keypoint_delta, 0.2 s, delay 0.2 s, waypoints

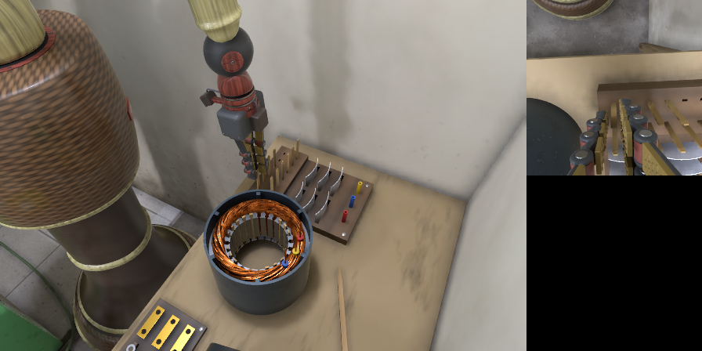R -44 579 518, 9 99 -5, 50 -1 87, 13. Camera 684, -3 76 65, 100 4 0

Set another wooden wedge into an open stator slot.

R500500500505501510492501488
